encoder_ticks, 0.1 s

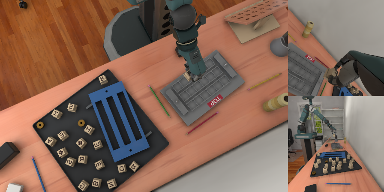R joints -88 23 109 9 -6, 71 572 998, 7 2 -100, -5 100 1, 13, tips 15 26 125, 16 65 126, 6 44 73. Torso joints 637. Base. Camera 350 768 1849, -10 -22 -97, -90 44 0
1051,2314,3290,2155,1976,13,15,26,125,16,65,126,6,44,73,637,0,0,2048

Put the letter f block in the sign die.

1051,2314,3290,2155,1976,11,15,27,124,16,63,125,6,44,73,637,-22,0,2048
